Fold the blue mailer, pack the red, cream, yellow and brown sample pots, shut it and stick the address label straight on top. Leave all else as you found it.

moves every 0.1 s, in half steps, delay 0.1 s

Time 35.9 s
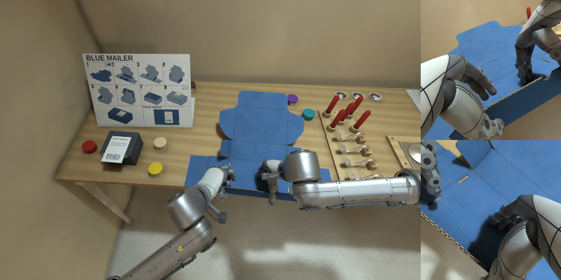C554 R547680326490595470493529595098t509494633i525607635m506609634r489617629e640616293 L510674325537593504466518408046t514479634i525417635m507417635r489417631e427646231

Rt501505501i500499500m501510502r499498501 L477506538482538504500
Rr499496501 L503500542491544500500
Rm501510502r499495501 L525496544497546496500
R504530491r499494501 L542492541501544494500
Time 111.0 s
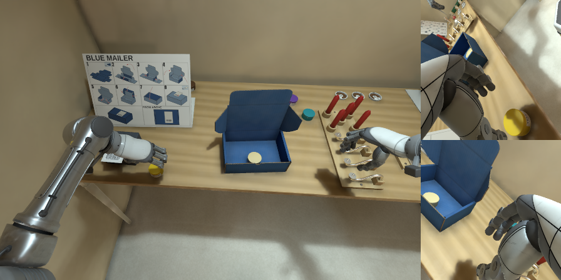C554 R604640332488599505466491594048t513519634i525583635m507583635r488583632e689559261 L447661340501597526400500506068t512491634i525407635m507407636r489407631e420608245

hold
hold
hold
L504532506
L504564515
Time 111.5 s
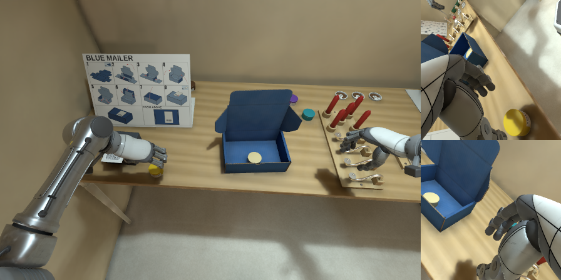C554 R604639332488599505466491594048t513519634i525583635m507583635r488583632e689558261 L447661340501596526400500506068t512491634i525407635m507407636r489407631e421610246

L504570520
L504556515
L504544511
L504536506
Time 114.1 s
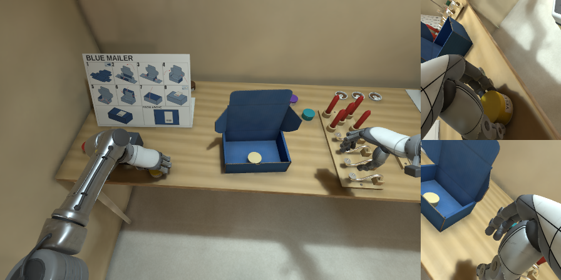C554 R604640332488599505466491594048t513519634i525583635m507583635r488583632e689559261 L448683346501597526400500506044t514479634i525419635m507420635r489423631e426621252

L501436480t501479495i499513497m500506498
L500406473t501480495i498515497m500508498r500503500
L501400471t501483497i499513498
L522410478t501485497i499512498m500507499
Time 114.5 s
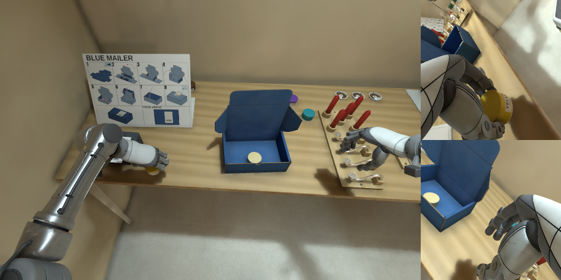C554 R604639332488599505466491594048t513519634i525583635m507583635r488583632e689559261 L448666342501596527400499505043t514479634i525419635m507420635r489425631e421612247

L558428487t500485497i499511498m500506499
L589452498t500486498i499510499m500505499e504482513
L612476505t500488498i499509499m500504499
L623490510t500489498i499508499
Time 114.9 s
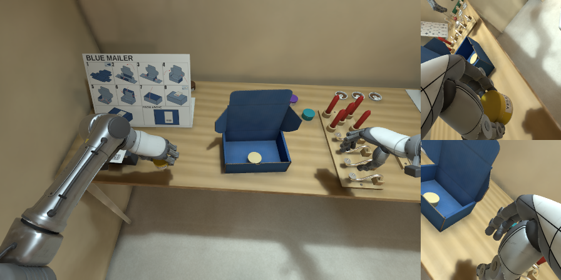C554 R604640332488599505466491594048t513519634i525583635m507583635r488583632e689559261 L465656341501597526400499505043t514480634i526420636m507420636r489426631e422607248

L624496511t500490499i499507499
L623496513t500491499i499506499m500503499
L623496513t500492499e536522554
L623498517t500492499e545520563
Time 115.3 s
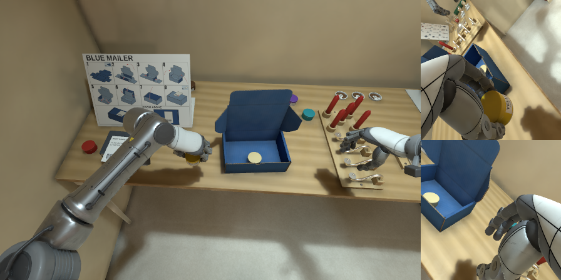C554 R604639332488599505466491594048t513519634i525583635m507583635r488583632e689558261 L492656344501597526400499505044t514480634i525420636m507420635r489426631e428612258

L618502524t500492499i499505499
L609504533t500492499m500502500
L603506541t500492499
L598508545t500492498
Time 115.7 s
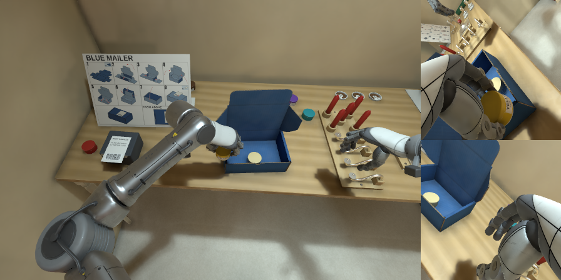C554 R604640332488599505466491594048t513519634i525583635m507583635r488583632e689558261 L519657353501597525400500506044t514480634i525419636m507420636r489426631e440617272

L596510546t500492499i500506499m500503499
L596510546t500492499
L596510546t500490499i499507499
L574508535t500489498
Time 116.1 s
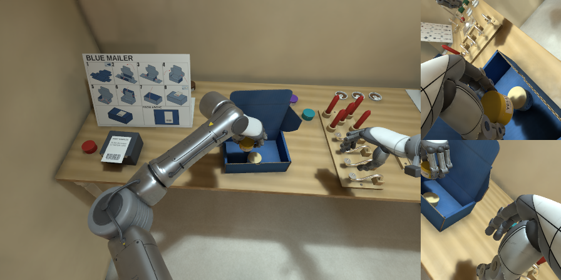C554 R604640332488599505466491594048t513519634i525583635m507583635r488583632e689558261 L537659362501597525400500506044t514480634i525420635m507420635r489426631e457621286

L535502515t500489498
Lt500490498
L496498498t500490499
Lt500490499
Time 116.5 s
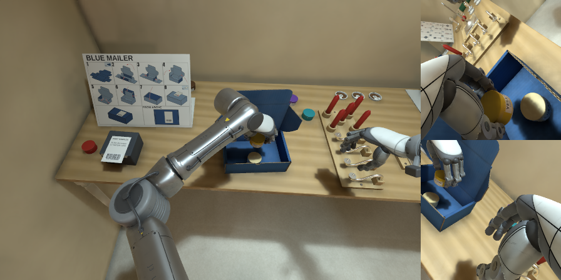C554 R604639332488599505466491594048t513519634i525583635m507583635r488583632e689558261 L541660364501597526400500506044t514480634i525419636m507420635r489426631e461621288

L499518511t500490499
L498548530t500490498
L499574533t500490498e535528511
L500584518t500490498e526534502
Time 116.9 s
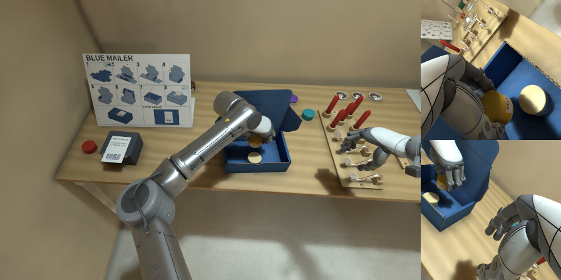C554 R604640332488599505466491594048t513519634i525583635m507583635r488583632e689558261 L541672370501597525400500506044t514480634i525419636m507420635r489426631e466625289

L499574502t500490499e514536494
L499552497t500490499
L497528496t500489499
L499510497t500489498
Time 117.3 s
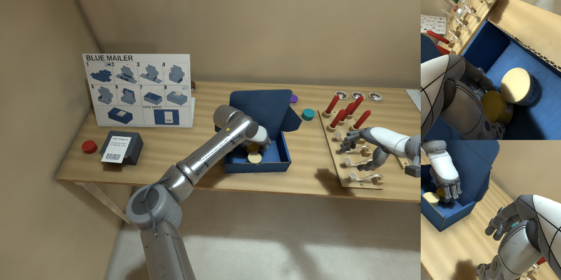C554 R604639332488599505466491594048t513519634i525583635m507583635r488583632e689558261 L541682370501597526400500506044t514480634i525419636m507420636r489426631e467631288

Lt500490498
Lt500491498i500507499
Lt500491499
Lt500490499
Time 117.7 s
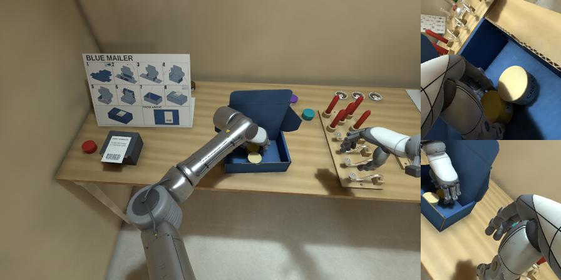C554 R604640332488599505466491594048t513519634i525583635m507583635r488583632e689558261 L541682370501597526400500506044t514480634i526420636m507420635r489426631e467631288

Lt500489499
L499500497t500489498
Lt500490498
Lt500491498
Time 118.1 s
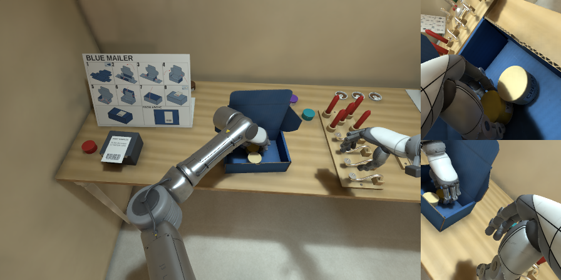C554 R604640332488599505466491594048t513519634i525583635m507583635r488583632e689558261 L541682370501597526400500506044t514480634i526420636m507420635r489426631e467631288

Lt500491499
L499498497t500490499
Lt500492499i499505499
Lt500497500i500502500m500501500
Lt500501500i500499500m500499500
Lr500499500
Lt500501500i500499500m500499500r500498500
Li500499500m500499500
Lt500503500i500497500m500497500r500496500
Lt499506500i500493500m500493500r500491500
Lt499509500i499491500m500490500r500487500
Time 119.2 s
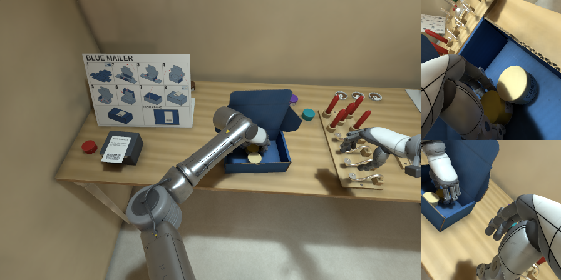C554 R604640332488599505466491594048t513519634i525583635m507583635r488583632e689558261 L541683370501597526400500506050t513483634i526416636m507417636r489422631e467631288

Li499492500m500492500r500486500
hold
Li500499500
L500492496
